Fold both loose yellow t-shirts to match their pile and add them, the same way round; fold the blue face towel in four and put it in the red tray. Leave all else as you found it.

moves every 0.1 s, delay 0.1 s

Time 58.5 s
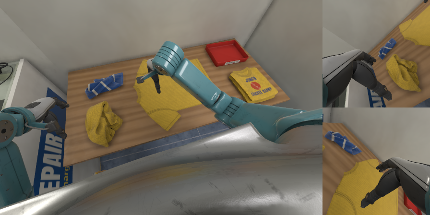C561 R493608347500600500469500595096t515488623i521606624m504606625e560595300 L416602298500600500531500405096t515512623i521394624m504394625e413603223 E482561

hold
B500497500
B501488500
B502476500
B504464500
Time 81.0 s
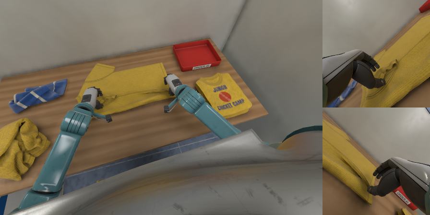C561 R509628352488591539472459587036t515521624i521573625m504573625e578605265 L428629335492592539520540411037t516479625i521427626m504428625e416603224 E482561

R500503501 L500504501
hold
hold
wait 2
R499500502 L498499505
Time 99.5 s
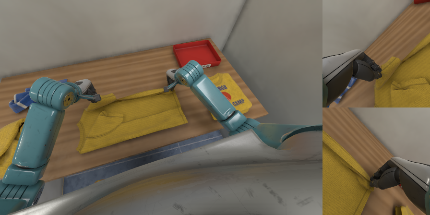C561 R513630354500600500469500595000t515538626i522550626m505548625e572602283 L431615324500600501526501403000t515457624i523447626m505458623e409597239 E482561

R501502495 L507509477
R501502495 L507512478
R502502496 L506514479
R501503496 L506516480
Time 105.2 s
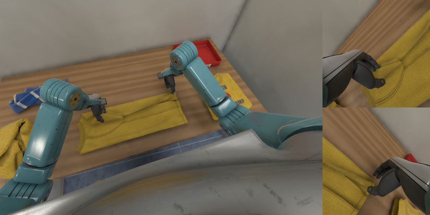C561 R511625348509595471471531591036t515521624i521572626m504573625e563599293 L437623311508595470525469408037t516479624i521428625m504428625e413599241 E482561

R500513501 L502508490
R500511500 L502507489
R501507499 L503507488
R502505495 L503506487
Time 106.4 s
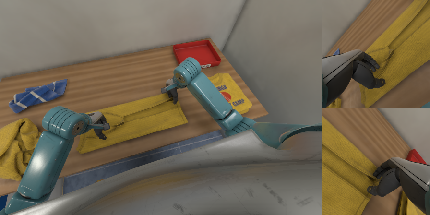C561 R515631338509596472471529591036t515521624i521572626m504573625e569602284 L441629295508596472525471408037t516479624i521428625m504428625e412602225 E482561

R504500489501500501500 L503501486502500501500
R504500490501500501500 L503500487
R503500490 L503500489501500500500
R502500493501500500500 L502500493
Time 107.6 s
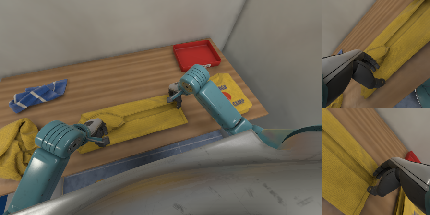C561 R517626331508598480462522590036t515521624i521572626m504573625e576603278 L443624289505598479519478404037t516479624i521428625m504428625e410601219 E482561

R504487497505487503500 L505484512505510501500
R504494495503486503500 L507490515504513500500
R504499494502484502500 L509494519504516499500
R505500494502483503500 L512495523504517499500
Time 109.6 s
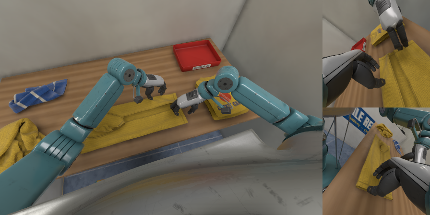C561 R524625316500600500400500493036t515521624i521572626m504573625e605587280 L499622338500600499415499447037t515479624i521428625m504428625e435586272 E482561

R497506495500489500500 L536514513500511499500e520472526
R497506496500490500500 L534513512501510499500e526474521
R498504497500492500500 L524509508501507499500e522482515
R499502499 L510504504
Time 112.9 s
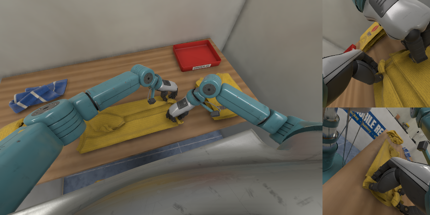C561 R517635313500600501403500478010t514530625i521554626m504556626e598592281 L509635341500600500408501461010t515465625i521439626m504442625e438572283 E482561

R497503499499500500500m500494499 L495504498t500494500i500507500m500505500
Rm500495500 Lt500493499i500507499m500506499
Rm500495500 Lt500492499i500503499m500506499
Rt501506499i500499500m500500499 Lt500496499m500507499
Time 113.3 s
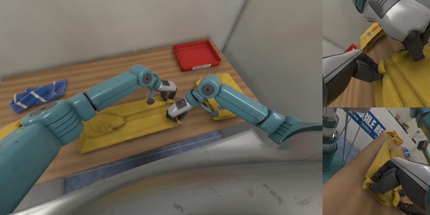C561 R516635313500600500403500478006t514529625i521549625m504550626e597592281 L509635341501600500408501461004t515463626i521443627m504445626e437572283 E482561

Rt502519494i499491496m500496497 Lt501495499i500505499m500502499
Rt504532488i498482492m501492495 Lt502481493i499514495m501506496
Rt506539483i497477488m501489494 Lt504468486i498522491m501510494
R500501500t506537483 L498503500t505460479i498527486m501514492
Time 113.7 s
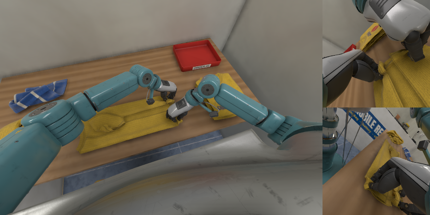C561 R516635313500600500403500478001t513533624i521548625m506550625e597592281 L508635341501600500408501461001t515462625i523445626m504446626e437572283 E482561

R499495500500500501500m499488494 L497497500i496526487
R498488499499500502500t506537482i497477487 L495489500e491492504
R496481499499500502500t506537482m497487493 L494481500e486485507
R494476498499500503500 L493477499e484484506
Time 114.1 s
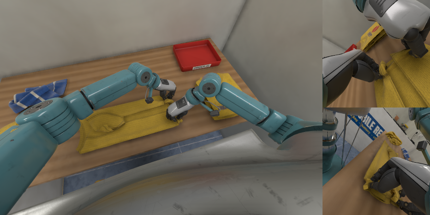C561 R515631312498600499403498478001t514534624i521548625m508551626e598591282 L507630340500600500408500461000t514461625i522446626m504446626e433569284 E482561

R493475498499500503500t506537482 L491475499
R491475497499500503500t506538482m500486492 L489475498
R488475497499500504500 L487475497
R487476496499500504500 L486476496
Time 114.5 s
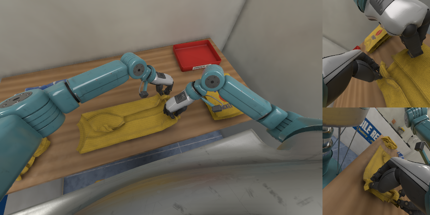C561 R511620311493600498403493478000t513534624i521548625m503550625e596591285 L502620339500600500408500461000t514461625i522446626m504446626e426564285 E482561

R486478496499500504500i496476487e488504506 L485477496
R484480496499500504500m503487493 L484480496
R485483496499500503500t507538482 L485483496
R486486496499500502500m503486493 L486486496
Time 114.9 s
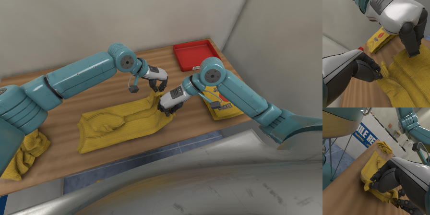C561 R505611309488599497403488478000t513534624i521547625m504550626e591593288 L496611338500600500408500461000t514461625i522446626m504446626e418560284 E482561

R491491497500500502500 L492491497
hold
Rt507539482 L500500500
hold
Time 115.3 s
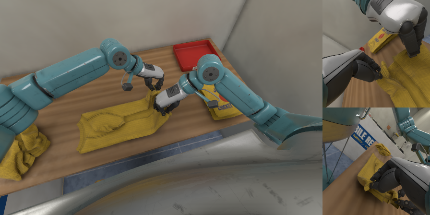C561 R502609309486599497403486478000t513533624i521547625m503549626e590593289 L494609337500600500408500461000t514461625i522446626m504446626e416559284 E482561

hold
Rt507539481m502487492
hold
Rm502486492
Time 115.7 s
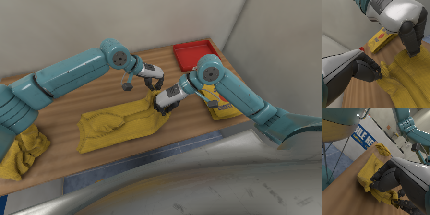C561 R503609309486599497403486478000t512535624i521547624m504549626e590593289 L494609337500600500408500461000t514461625i522446626m504446626e416559284 E482561

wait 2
R499499500 L499499500
R495494499 L494493499
R489488497 L489487497
R485484495500500501500 L485484496
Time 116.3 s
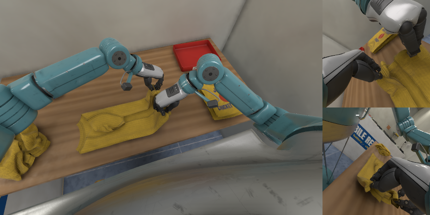C561 R501607308486599497403486478000t512535624i521547624m504548626e587593290 L492607337500600500408500461000t514461625i522446626m504446626e413558283 E482561

R483483494 L483484495
R481483495499500501500 L481484494
R479484494499500502500 L480484494e481489493
R478486494 L478486494
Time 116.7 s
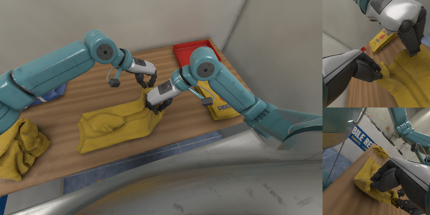C561 R494600306485599496404484478000t512535624i521547624m504548626e579594295 L485600334500600500408500461000t514461625i522446626m504446626e406554280 E482561

R477488493500500502500 L476488493
R474490493 L473489492
R472491491499500502500 L471491492
R470492491 L469493491
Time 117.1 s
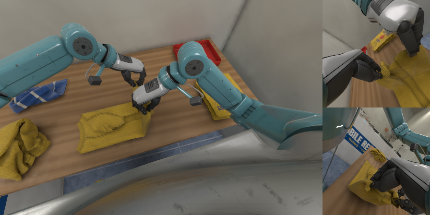C561 R483595303483598496404482478000t512535624i521547624m504548626e568594299 L474595331500600500408500461000t514461625i522446626m504446626e397552275 E482561

R468493491500500502500e468502502 L469494491
R467496490500500502500e468502499 L468496491
R468499490500500502500e476498503 L468498490
R468503490500500502500e484492510 L467503490
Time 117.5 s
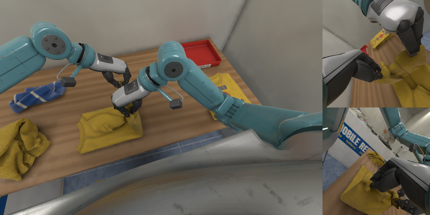C561 R471593300481598495404480478000t512535624i521547624m504549626e558595299 L462593328500600500408500461000t514461625i522446626m504446626e390551269 E482561

R468507490499500502500e488489513 L467508490
R468511490499500502500e489489512 L467512491
R469514491500500502500e486494506 L468514491
R470516492500500502500 L470515491
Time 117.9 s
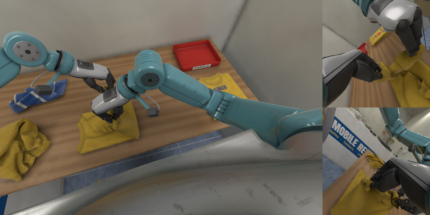C561 R456597295478598495405478478000t512535624i521547624m504549626e550590305 L447597323500600500408500461000t514461625i522446626m504446626e381552257 E482561

R472517491499500502500 L472517491
R474518491 L474518492
R475520492500500502500 L475520493
R477522493 L476522493
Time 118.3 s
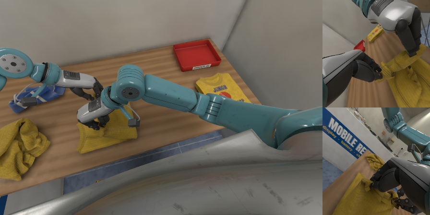C561 R444604291477597494405476479000t512535624i521547624m504549626e542592300 L435604320500600500408500461000t514461625i522446626m504446626e378555249 E482561

R479524493 L478523493
R480523494 L480523494e497503489
R482523495500500501500 L483523495e498503492
R485522495 L484523496
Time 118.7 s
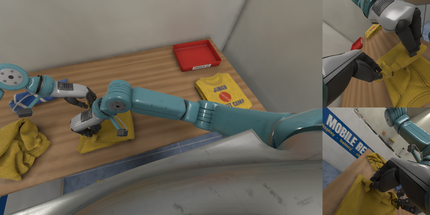C561 R435614289475597494406475478000t512535624i521547624m504549626e537593296 L426614317500600500408500461000t514461625i522446626m504446626e376557245 E482561

R486523495e492500497 L486523496
R487522496e493496503 L488521497
R489520497e494494506 L490521497
R491519497e494493506 L491520497
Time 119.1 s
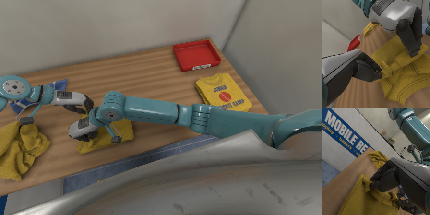C561 R429623287475597494406474478000t512535624i521547624m504549626e534592296 L420623315500600500408500461000t514461625i522446626m504446626e377560243 E482561

R492517498e494493506 L492517498
R495511499e496496503 L495511499
hold
hold
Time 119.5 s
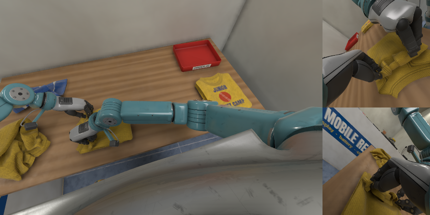C561 R426629286475597494406474478000t512535624i521546624m504549626e532590298 L418629315500600500408500461000t514461625i522446626m504446626e377562242 E482561

hold
hold
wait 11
R499500500t507535484i497480489m501488493 L499500499t505465482i497522489m501512494
R498501500t505518493i499496497m500501497e498496505 L498500499t503483492i498508495m500501497
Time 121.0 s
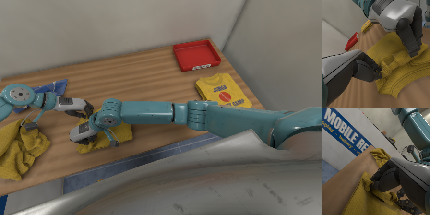C561 R426629286475597494406474478000t512535624i521547624m504549626e532591298 L418629315500600500408500461000t514461625i522446626m504446626e377561242 E482561

R497501499t504495499i500517501m500516500e497494507 L498501499t501507498i499490499m500487499
R498501500t503485501i500522502m499519500e497494506 L498501499t501518500i499483500m500487499
R498500500t504481501i499521500m500516499e497494505 L498501499t501520500i500482500m500483500
R498500499i499514499m500512499e497495505 L497500499t500514500i500489500m500491500
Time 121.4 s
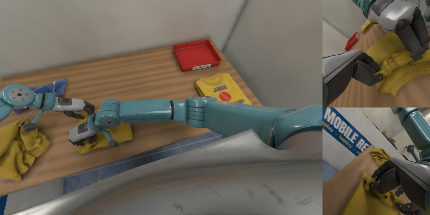C561 R425629286475597494406474478027t515525625i521567626m504567625e531588300 L417629314500600500408500461029t515475624i521431625m504432625e377561241 E482561

R497501499t500496500i500506499m500506500e497495505 Lt500505500i500496500
R497500499i500502500e497495505 L498501499t500500501i500501500
R498500499e497494504 L498501499t500499500i500501500
R498500500t500501500i500499500e497494504 L497501499t500499500
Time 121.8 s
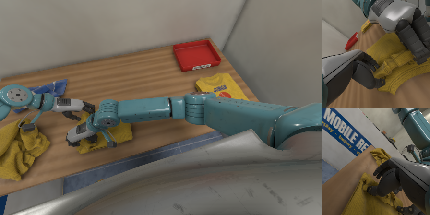C561 R424629285475597494406474478038t515520624i521573625m504573625e530586302 L416629314500600500408500461037t515479625i521427625m504427625e377561241 E482561

R497501500m500499500e496494504 L497500499
R497501499e496495504 L497501499
R497500499e496495504 L498501499
Re497495504 L498501499
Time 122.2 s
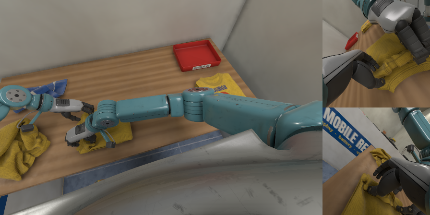C561 R423630285475597494406474478036t515521624i521573625m504572625e528583304 L415630313500600500408500461037t515479624i521427625m504427625e377561241 E482561

R499501500
L499500500
hold
hold
R500491500500500502500 L500492500499500503500
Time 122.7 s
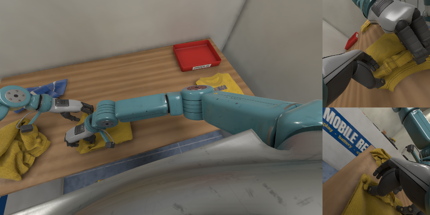C561 R423630285475597494406474478036t515521624i521573625m504572625e528583304 L414630313500600500408500461037t515479624i521427625m504427625e377561240 E482561

R500483500499500504500e505494509 L501485500497500506500
R500481501498500505500e506491512 L502483501496500509500
R501485501498500506500e507494509 L503486501496500510500
R505491502499500506500 L506491501496500509500
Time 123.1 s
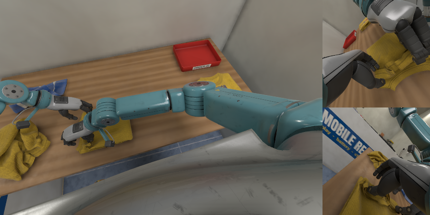C561 R422623285469595493408468479036t515521624i521573625m504572625e530580308 L414624313490599496408489461037t515479624i521427625m504427625e376557243 E482561

R510495504499500505500 L510495502496500508500
R516499507499500504500 L516498502496500508500
R520500509499500504500 L521499503497500508500
R522500509499500504500 L524500503497500507500
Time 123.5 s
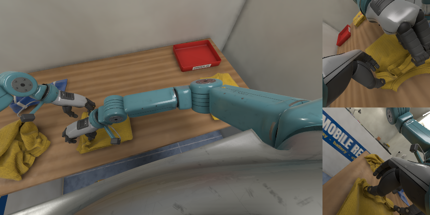C561 R427622287462592492410461480036t515521624i521573625m504572625e539582310 L419622314478597490411476462037t515479624i521427625m504427625e378556249 E482561

R521500509499500503500 L522499503498500506500
R513500506 L513500502
R505500502
L500500500
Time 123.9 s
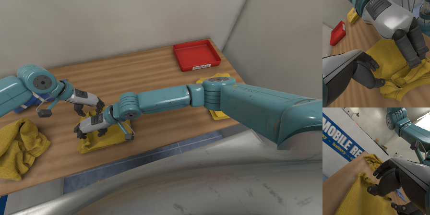C561 R434621290459591491411458480036t515521624i521572625m504572625e545582312 L426622315471595488413469463037t515479624i521427625m504427625e381557254 E482561

hold
R500501500 L500501500
R498505499 L498505499
R496510498 L496509498
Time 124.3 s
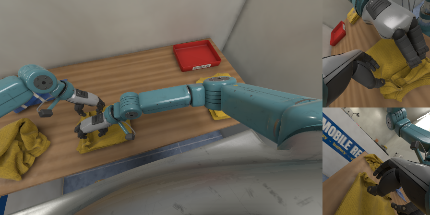C561 R434622290459591491411458480036t515521624i521572625m504572625e545582312 L426622315471595488412469463037t515479624i521427625m504427625e381557254 E482561

R495512497 L494512498
R493512496 L493512498
R492510496 L492510497
R491508496 L491508497
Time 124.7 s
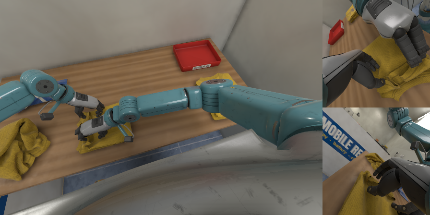C561 R432626289459591491411458480036t515521624i521572625m504572625e543583310 L423627314472595488412469463037t515479624i521427625m504427625e381559253 E482561

R488504495 L488505496
R486503496 L486503496
R484502495 L484502495
R483501494 L482502494
